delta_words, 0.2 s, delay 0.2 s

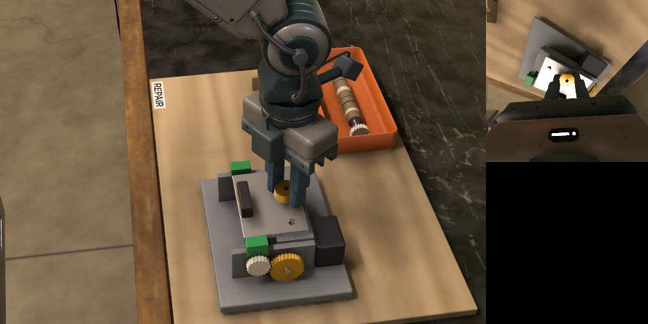R 50 681 701, 0 100 0, 67 0 -74, 27. Base. Camera 784, 0 67 74, 100 0 0

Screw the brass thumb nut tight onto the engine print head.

R right 0 tipaway 0 open 15 B500500500
